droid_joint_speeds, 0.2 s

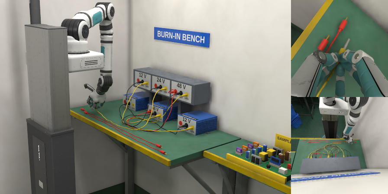R joints -32 70 115 -52 -43 102, 365 348 52, 2 64 -77, 94 -27 -20, 7, tips 0 -11 146, 10 -3 145, 7 9 145, -6 12 146, -11 -6 146. Torso joints 902. Base. Camera -895 -1759 752, 60 76 -25, 78 -62 1

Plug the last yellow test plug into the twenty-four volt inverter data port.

[-0.01, -0.19, 0.30, 0.46, -0.09, -0.08, 1.00, 0.000, 0.000, 0.000, 0.000, 0.000, 0.000, 0.000, 0.000, 0.000, 0.000, 0.000, 0.000, 0.000, 0.000, 0.000, 0.001, 0.000, 0.000, 0.00]
